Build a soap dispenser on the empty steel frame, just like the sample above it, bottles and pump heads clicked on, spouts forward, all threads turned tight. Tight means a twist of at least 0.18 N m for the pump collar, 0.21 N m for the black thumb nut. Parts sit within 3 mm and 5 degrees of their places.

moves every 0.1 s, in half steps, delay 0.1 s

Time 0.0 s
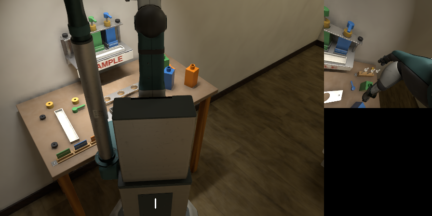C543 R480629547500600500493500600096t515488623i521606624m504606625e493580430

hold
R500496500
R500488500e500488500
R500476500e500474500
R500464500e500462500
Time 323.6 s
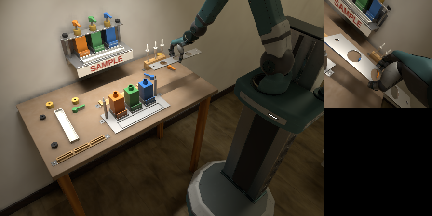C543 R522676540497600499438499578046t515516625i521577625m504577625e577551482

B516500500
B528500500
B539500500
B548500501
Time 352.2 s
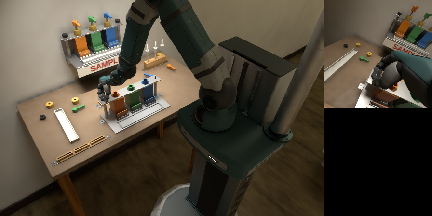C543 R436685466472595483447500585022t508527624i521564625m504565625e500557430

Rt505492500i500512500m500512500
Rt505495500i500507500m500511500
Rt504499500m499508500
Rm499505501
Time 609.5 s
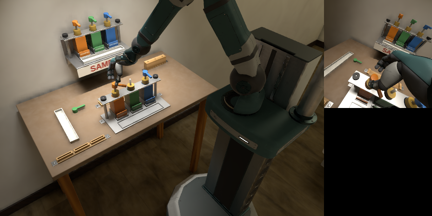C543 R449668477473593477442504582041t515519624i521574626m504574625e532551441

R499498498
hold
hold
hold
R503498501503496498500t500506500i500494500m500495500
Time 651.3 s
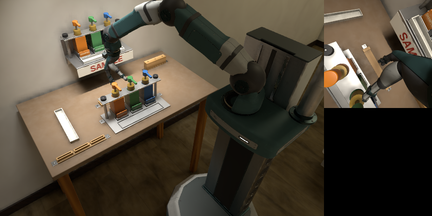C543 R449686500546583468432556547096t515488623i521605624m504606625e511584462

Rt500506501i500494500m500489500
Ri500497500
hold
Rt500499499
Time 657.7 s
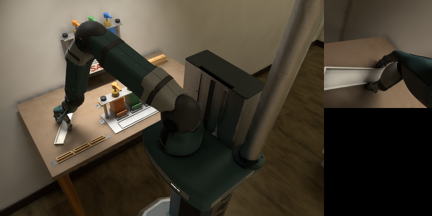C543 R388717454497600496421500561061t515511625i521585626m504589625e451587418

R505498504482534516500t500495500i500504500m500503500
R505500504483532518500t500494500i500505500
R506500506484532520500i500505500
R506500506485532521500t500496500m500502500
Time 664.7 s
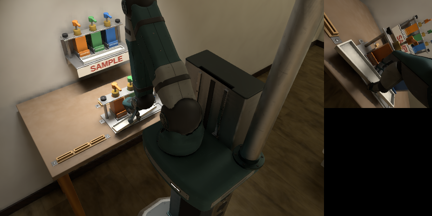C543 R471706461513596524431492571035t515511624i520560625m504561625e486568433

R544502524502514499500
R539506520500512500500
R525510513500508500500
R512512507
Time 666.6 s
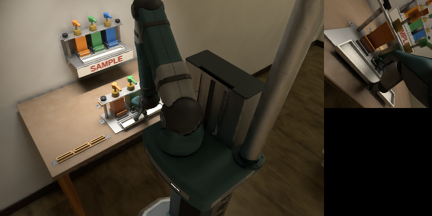C543 R479712471516596522438492578035t514511624i521561625m504561625e490575441

Rm500496499
R500500500499500498500
hold
R500500500500500500500
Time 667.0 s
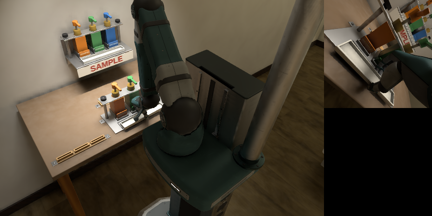C543 R479713471516596522438493578035t513511624i521561625m504562626e490575441

hold
Rt502512499
hold
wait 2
R501500497501502502500
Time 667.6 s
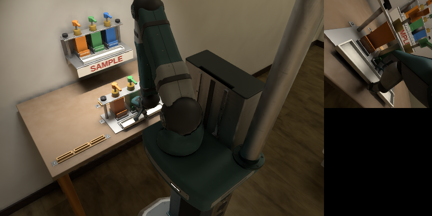C543 R479713471516596522438493578035t515511624i521561625m504561626e490575441

hold
R500500500502502503500
R500498500
R501498497501502502500
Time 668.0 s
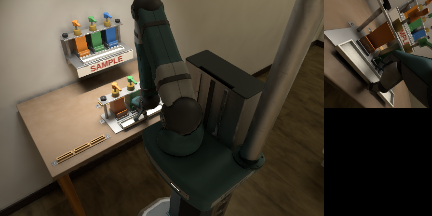C543 R479713470515596523439491579035t515511624i521561625m504561626e490575441

hold
R500500500
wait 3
Rt500506500i500496499m500498499
Rt500501500i500499500m500499500
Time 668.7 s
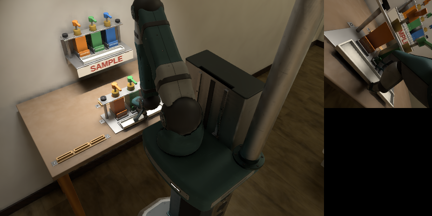C543 R479713470514596523440490579035t515511624i521561625m504561626e490576441

Rt500498500i500502500m500502500
Rt500496500i500504500m500505500
Rt500494499i500514499m500513499
Rt500497500i500515500m500515500
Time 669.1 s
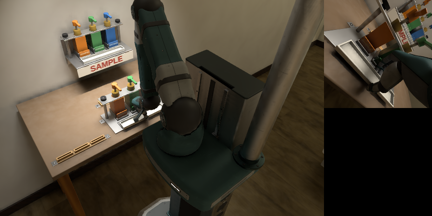C543 R479713470514596523440490579040t515508624i521563626m503563626e490576441

Rt500503500i500511500m501511500
Rt500509500m501504500
Rt501511500
hold
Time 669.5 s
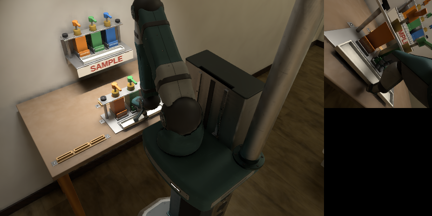C543 R479713470514596523440490579054t515509624i521577626m504577625e490576441

hold
Rt500502500
R500498500506500501500
R502494496513500506500
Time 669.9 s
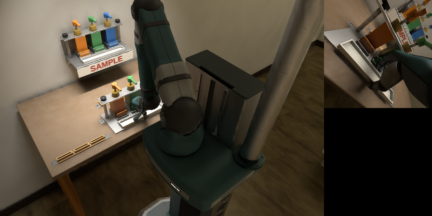C543 R479713470514596523440490579046t515516624i521577626m504577625e490576441

R503494493520500509500
R503494493525500510500
R503494493528500511500
R503496493527500509500
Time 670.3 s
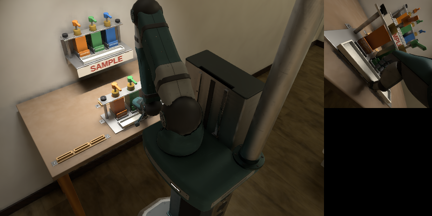C543 R479711470509593536441476577046t515516624i521577626m504577625e489581444

R503498493525500510500
R503498493528500511500
R501500494527500509500
R500500496524500508500
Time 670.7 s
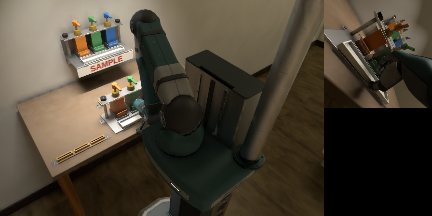C543 R480710469503584554443457570046t515516624i521577626m504577625e487592449

R497500499519500507500
R494502506513500506500
R490504511507498503500
R490506511503498501500
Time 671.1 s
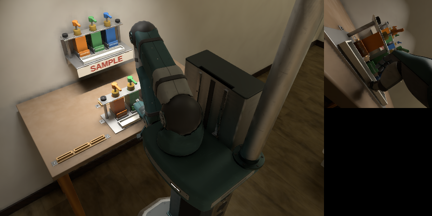C543 R479709470498576565446445563046t515516624i521577626m504577625e486602452

R494506509
hold
R502498496
R508492490497502499500
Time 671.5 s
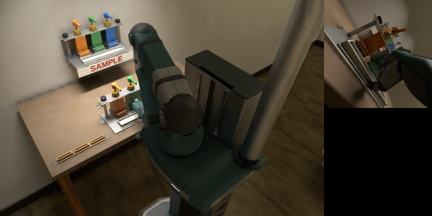C543 R477710471498575566445444562047t515515624i521577626m504577625e485603452

R511486488493502497500
R508480490490502495500
R506480494488500496500
R504484495491500496500
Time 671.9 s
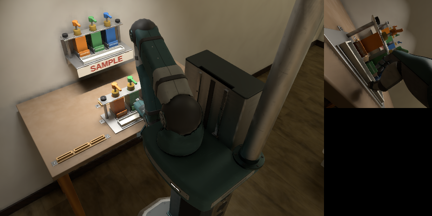C543 R479708469500578562445448565046t515516624i521577626m504577625e486598451

R503490498494500499500
hold
hold
R498500501500500500500
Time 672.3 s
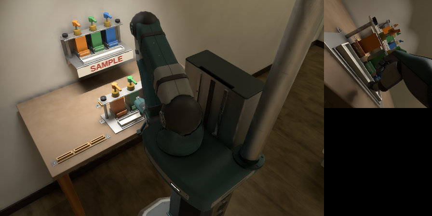C543 R480705468501581559444452568046t515516624i521577626m504577625e487592449

hold
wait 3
R490488495490498499500t500512500i500488500m500488500
R477478486479496501500
R467482478471496499500t500511500i500488500m500488500
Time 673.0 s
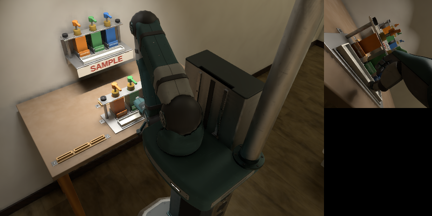C543 R479705468501583556444454569041t515518624i521575626m504575626e487589448

R461494475464496499500t500503500
R458500475463496498500t500503500
R458500472465496497500t500499500i500498500
R467498474470498498500t500505499i500496499m500498499
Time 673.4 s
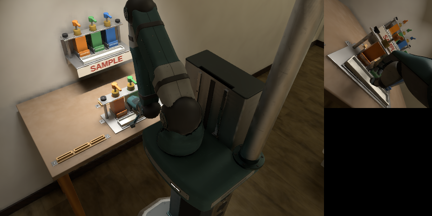C543 R471703462500594535441471576020t515528624i521563626m504563626e485574438

R475500480477498498500t500502500i500500499m499500500
R485508491486498497500t500505499i500497499m500498499
R491514496t500500501i500502500m500501500
R496510498497500499500
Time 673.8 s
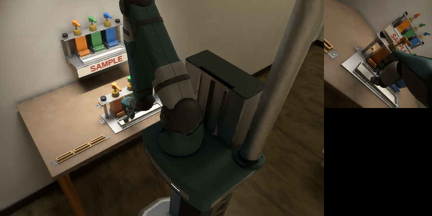C543 R466704458501598519440486579015t515531624i521561625m504562625e483568432

hold
hold
B499500500
B491500500
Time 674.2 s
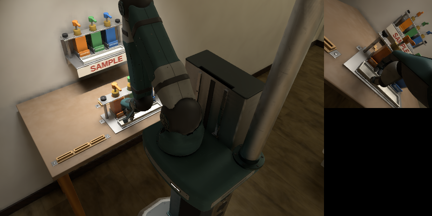C543 R466705457502598517440487579017t515531625i521562625m504563625e483569432

B476500501
B461500502
B453500503
B453500503
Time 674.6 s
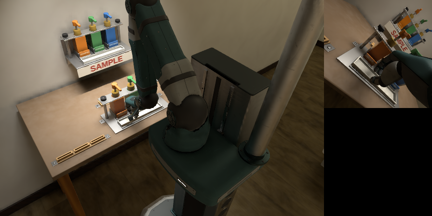C543 R473705463502598518440487579017t515531625i521563625m504563625e490569438

B462500503
B477500502
hold
hold
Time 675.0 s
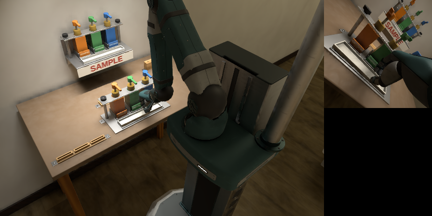C543 R485705472501598517439487578017t515531625i521563625m504563625e502569447

hold
hold
hold
hold
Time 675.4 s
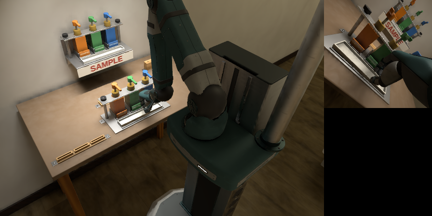C543 R485705472501598518439487578017t515531625i521563625m504563625e502569447

hold
hold
R490508495492500498500
R480514487483500496500
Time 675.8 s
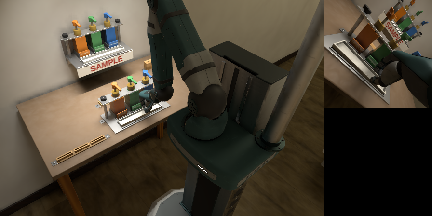C543 R485705472501598518439487578017t515531625i521563625m504563625e502569447

R477514486483500496500
R481510489486500497500
R487508491491500496500
R491506494494500499500
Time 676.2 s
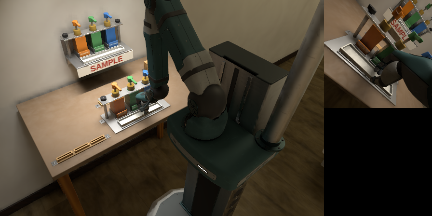C543 R481708469504600506439497579017t515531625i521563625m504563625e500568445

R495504496497500499500
hold
R499500498
hold
hold
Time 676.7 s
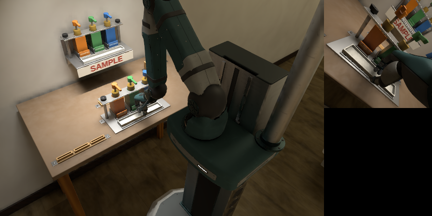C543 R480709468504600504439500579017t515531625i521563625m504563625e499568445

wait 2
R498512501498502501500
R496526500497504502500
R497526502
R498520501
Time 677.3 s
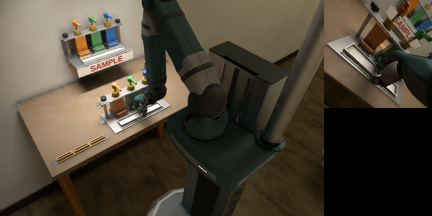C543 R480712468504600502440500580017t515531625i521563625m504563625e498571446

R500510500
R501508497500500500500i500501501m500501501
hold
R502508499i501501501
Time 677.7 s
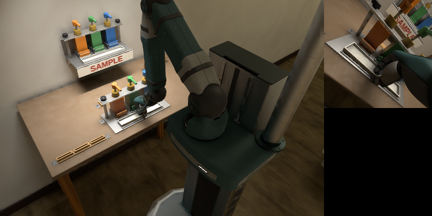C543 R479713469503600503440499580016t515531625i521562625m504562625e497573447

Rt500507500i501497501m500496501
Rm500495500
Rt500507500i500496501m500495500
Rt500503499i500495500m500494499
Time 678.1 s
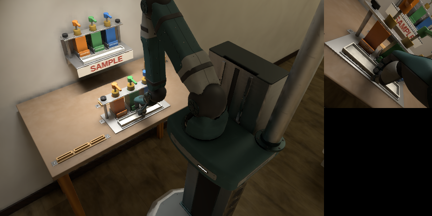C543 R479713469502600503440499580008t515535625i521559626m504558626e497573447

Rt500501499i500493500m500495500
Rt500501499i500492499m500495500
Rt501508498i500495498m500500499
Rt502518494i499490495m500498497
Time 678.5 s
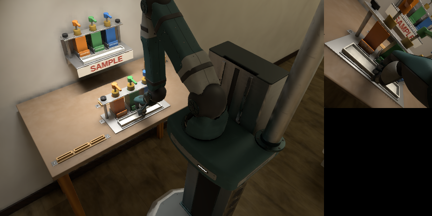C543 R479713469502600503440498580004t515535625i521555627m504552625e497573447

Rt503527489i499485492m500495496
Rt503526489i499487494m500493497
hold
Rm501494497
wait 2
R502500499
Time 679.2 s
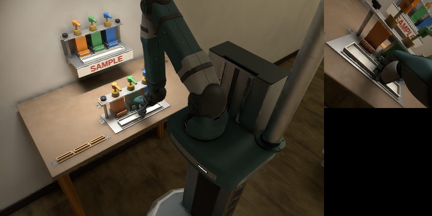C543 R479714468503600503440499580000t515539624i521551624m504552624e497573447

R502492499
R501486502
R501482502
R500484500
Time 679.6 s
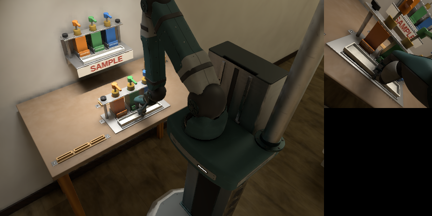C543 R479712468503600502440500580000t515540624i521552625m504553624e498571446

R500488500
R500492500
hold
Rt503523490m500492496
